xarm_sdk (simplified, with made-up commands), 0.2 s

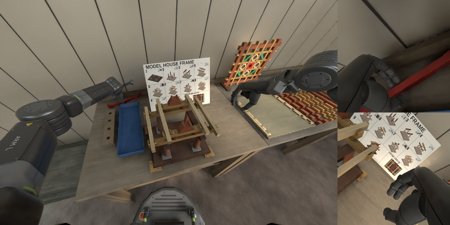R 432 -290 1023, 0 0 -100, 91 43 0, 23, tips 15 28 125, 24 66 126, 6 66 126, -10 40 66, -21 39 59. L 694 331 805, 0 0 -100, -84 -55 0, 23, tips 15 -28 125, 24 -66 126, 7 -66 125, -10 -40 67, -21 -39 60. Base. Head 0 45. Camera 106 -1 1350, 66 0 -75, 0 -100 0
right.set_servo_cartesian([432.1, -289.9, 1022.9, -179.8, 0.1, 115.2])
right.set_gripper_position(206)
right.move_thumb(15.2, 27.5, 124.7)
right.move_index(24.0, 65.5, 125.7)
right.move_middle(6.2, 66.1, 125.8)
right.move_ring(-10.2, 40.0, 66.1)
right.move_little(-21.3, 39.4, 59.3)
left.set_servo_cartesian([693.8, 331.2, 804.9, 180.0, 0.0, -56.8])
left.set_gripper_position(201)
left.move_thumb(15.3, -28.1, 124.6)
left.move_index(23.7, -65.8, 125.6)
left.move_middle(6.6, -65.7, 124.8)
left.move_ring(-10.0, -40.1, 66.6)
left.move_little(-21.2, -38.8, 59.5)
base.move(0.0, 0.0, 0.0)
head.move(0.0, 45.0)

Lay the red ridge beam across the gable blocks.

right.set_servo_cartesian([432.0, -290.0, 1023.0, -179.8, 0.1, 115.2])
right.set_gripper_position(209)
right.move_thumb(14.5, 27.7, 124.7)
right.move_middle(6.1, 66.1, 125.8)
right.move_ring(-10.3, 40.2, 65.5)
right.move_little(-21.3, 39.2, 58.9)
left.set_servo_cartesian([694.1, 332.0, 795.1, 180.1, -0.1, -56.7])
left.set_gripper_position(196)
left.move_index(23.7, -65.7, 125.6)
left.move_middle(6.6, -65.8, 124.6)
left.move_ring(-10.1, -41.0, 66.1)
left.move_little(-20.9, -38.8, 59.5)
head.move(0.0, 44.9)
